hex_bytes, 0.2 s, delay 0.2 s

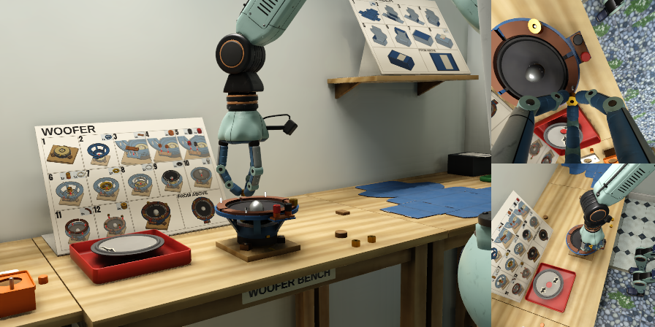R -7 177 943, 0 100 0, -48 0 -88, 11, tips 0 -15 146, 11 6 146, -12 6 146. Base. Camera 321, 0 14 99, 100 3 0

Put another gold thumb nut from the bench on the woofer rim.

7FB7FD866800800800FFF80080080080C7EF808800800800800800800
